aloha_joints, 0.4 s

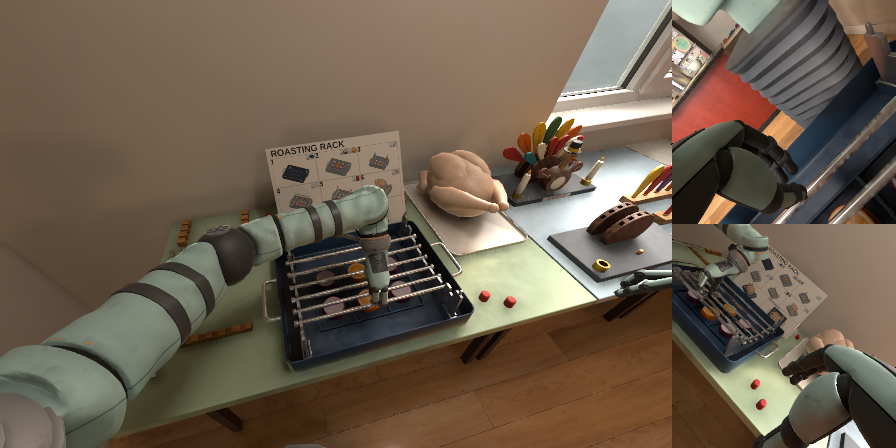R joints 16 68 10 105 124 -93 9, 441 -368 252, -5 19 -98, 77 64 9, 80, tips 12 -7 104, 17 85 105, 3 85 106. L joints 71 25 -61 62 142 -116 -64, 465 44 105, 0 1 -100, 88 48 1, 10, tips 13 -28 105, 18 -50 104, 4 -50 102. Torso joints 257. Base. Head 16 37. Camera 135 21 629, 70 22 -68, 27 -96 -3
[1.240, 0.428, -1.067, 1.088, 2.472, -2.022, -1.121, 0.12, 0.013, -0.028, 0.105, 0.018, -0.050, 0.104, 0.004, -0.050, 0.102, 0.279, 1.179, 0.181, 1.833, 2.166, -1.623, 0.161, 0.99, 0.012, -0.007, 0.104, 0.017, 0.085, 0.105, 0.003, 0.085, 0.106, 0.257, 0.000, 0.000, 0.000, 0.276, 0.643]

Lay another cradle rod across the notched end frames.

[1.120, 0.773, -1.021, 1.447, 2.453, -1.844, -0.980, 0.22, 0.013, -0.023, 0.105, 0.017, -0.054, 0.106, 0.003, -0.054, 0.106, 0.279, 1.181, 0.184, 1.834, 2.169, -1.624, 0.161, 0.99, 0.012, -0.007, 0.105, 0.017, 0.085, 0.105, 0.003, 0.085, 0.106, 0.256, 0.000, 0.000, 0.000, 0.275, 0.643]
